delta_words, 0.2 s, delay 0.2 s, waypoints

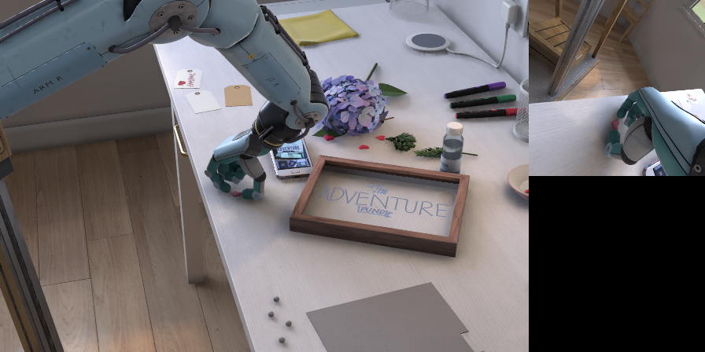R -64 847 1242, 0 100 0, -88 0 48, 13, tips 17 27 106, 18 66 107, 6 44 74, -10 41 66, -21 39 59. Camera 842, -1 55 84, 100 2 0

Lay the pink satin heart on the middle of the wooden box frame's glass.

R left 1 down 5 near 2 tipaway 1 ccw 1 tipright 1 close 6t500503500i500495501m501500500r500499500l500500500
